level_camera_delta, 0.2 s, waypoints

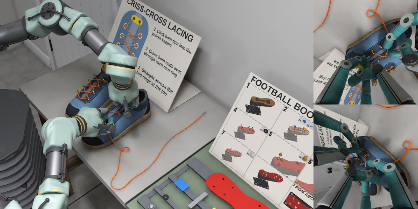R -154 879 855, 45 49 74, -51 83 -24, 19, tips 0 24 115, 12 7 147, -12 7 147. L -103 866 889, -4 94 33, -77 18 -61, 10, tips 0 -29 102, 5 -1 145, -5 -1 145. Base. Camera 1000, 0 70 72, 100 0 0

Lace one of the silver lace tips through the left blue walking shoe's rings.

R504493506490499504499t500500500i500500500m500500500 L496498507476499502506t500500500i486501492m516501490 B500500500
